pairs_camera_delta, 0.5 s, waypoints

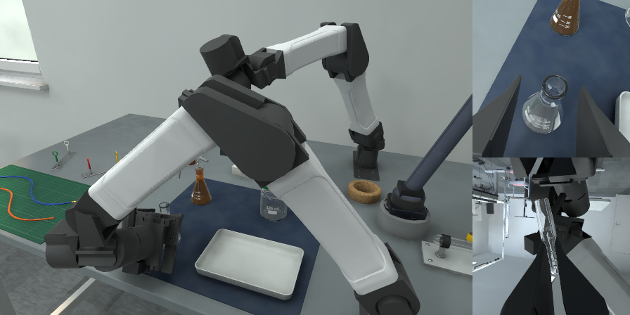R -106 3 578, -59 67 -45, 80 46 -38, 9. L -141 114 636, 19 13 97, 97 11 -20, 60. Camera 441, 0 -90 -43

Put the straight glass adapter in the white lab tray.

R: position x=+62 y=+73 z=-7 rotation rx=+30.8 ry=-27.2 rz=-4.5 grip=-4 | L: position x=-15 y=-8 z=-36 rotation rx=+0.1 ry=-1.6 rz=+0.9
